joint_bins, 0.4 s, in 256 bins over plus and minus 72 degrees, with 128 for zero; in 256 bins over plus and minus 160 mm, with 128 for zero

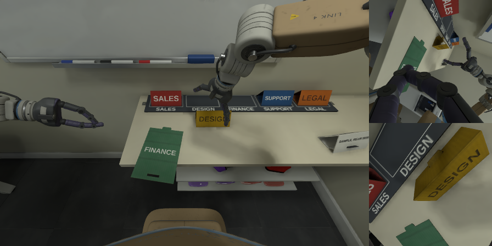R joints 119 9 -117 87 -58 9 -50, 510 -101 861, 31 11 -95, -72 -62 -31, 126, tips 0 -93 134, 0 92 135. L joints 83 77 -89 94 -33 48 -106, 434 307 894, 26 -88 -41, 43 -27 86, 0, tips 0 -25 137, 0 -33 156. Torso joints 377. Base. Head 0 50. Camera 112 2 1241, 64 0 -77, 0 -100 0

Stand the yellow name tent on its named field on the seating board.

135 122 121 152 126 100 120 255 128 127 128 128 128 128 128 128 128 128 128 128 128 1 128 129 129 128 128 128 128 128 128 128 128 128
